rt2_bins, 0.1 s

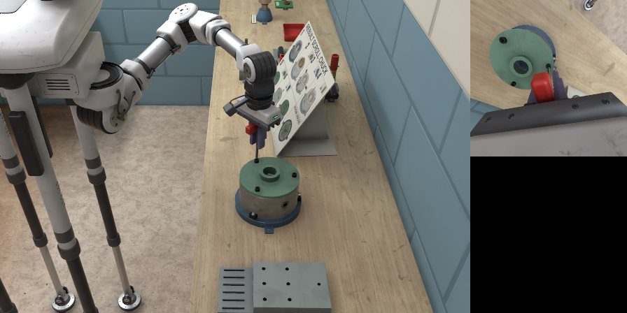R 644 -24 174, 0 1 -100, -71 70 0, 17. Base. Camera 610 -1055 957, -2 78 -63, 100 2 0

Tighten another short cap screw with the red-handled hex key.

0 128 129 128 128 128 129 255 128 128 128
